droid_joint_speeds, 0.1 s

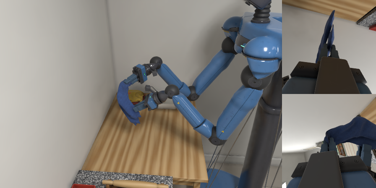R joints -13 30 111 35 -72 65, 658 44 418, 65 72 -24, -12 -21 -97, 7. L joints -21 12 123 -15 -77 -165, 610 77 281, 86 -5 -51, 4 100 -5, 14. Torso joints 658. Base. Camera 422 1095 937, 13 -87 -48, -99 -13 -5

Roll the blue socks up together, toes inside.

[0.00, 0.00, -0.01, 0.00, 0.00, 0.00, 0.95, 0.00, 0.00, -0.01, 0.00, 0.00, 0.00, 0.85, 0.000, 0.000, 0.000, 0.00]
